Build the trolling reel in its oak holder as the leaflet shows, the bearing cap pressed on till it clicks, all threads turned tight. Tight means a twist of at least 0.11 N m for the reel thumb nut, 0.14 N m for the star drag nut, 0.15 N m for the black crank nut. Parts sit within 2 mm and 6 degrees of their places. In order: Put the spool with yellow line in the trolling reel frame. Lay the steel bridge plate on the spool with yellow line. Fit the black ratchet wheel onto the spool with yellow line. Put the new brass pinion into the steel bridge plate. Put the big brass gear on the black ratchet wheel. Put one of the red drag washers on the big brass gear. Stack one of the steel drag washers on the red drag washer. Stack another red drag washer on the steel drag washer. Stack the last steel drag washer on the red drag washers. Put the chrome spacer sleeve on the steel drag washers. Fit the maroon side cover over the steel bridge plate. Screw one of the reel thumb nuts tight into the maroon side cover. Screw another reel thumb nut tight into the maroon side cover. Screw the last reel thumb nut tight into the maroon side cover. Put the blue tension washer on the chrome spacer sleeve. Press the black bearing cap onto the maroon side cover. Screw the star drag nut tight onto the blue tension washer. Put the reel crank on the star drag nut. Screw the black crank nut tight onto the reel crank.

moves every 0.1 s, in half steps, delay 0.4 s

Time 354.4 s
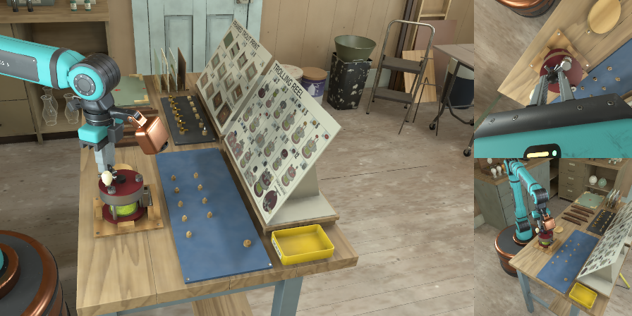C533 R427648465500600500541500591022

R497498500500642500500
R497498500499644501500
R497498500499644501500
R497498500499644501500
R497498500500642500500
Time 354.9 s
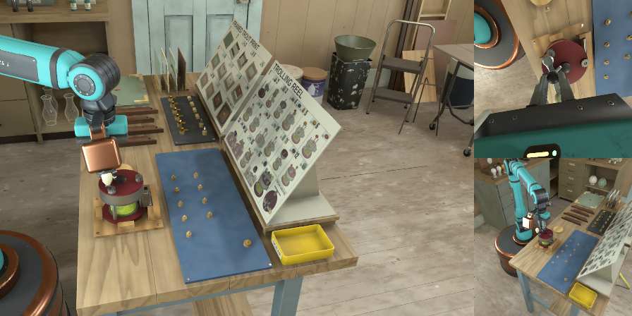C533 R427649465500600500599500511022

R497498500500642500500
R497498500500642500500
R497498500500618500500
R497498500500574500500
R497498500500532500510
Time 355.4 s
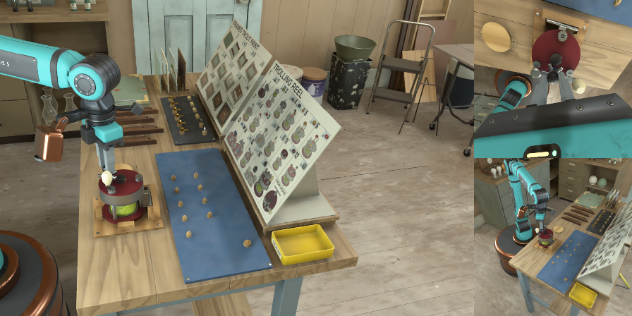C533 R427649465500600500559500419022

R497498500500508500504
hold
hold
R496496501500498500503
R496494501
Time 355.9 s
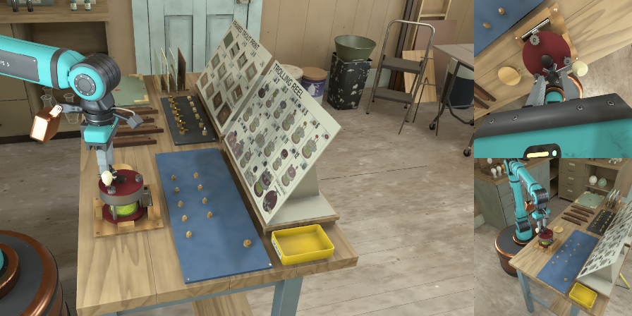C533 R427649465500600500499500400031

R497494500500474500500
R497494500500430500500
R497496500500388500500
R497496500500364500500
R497498500500358500500
R497498500500358500500
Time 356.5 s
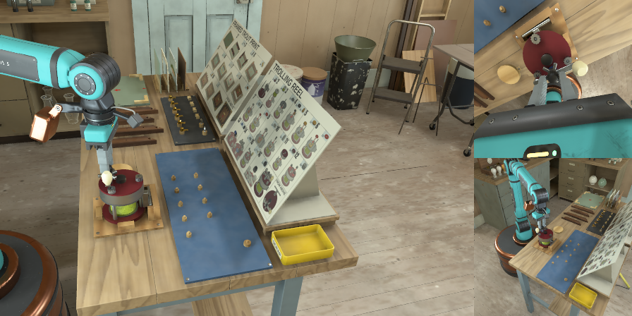C533 R427648465500600500505500400026

R497498500500358500500
R496498501501358499500
R497498500500356497500
R497498500500356497500
R497496500499356499500
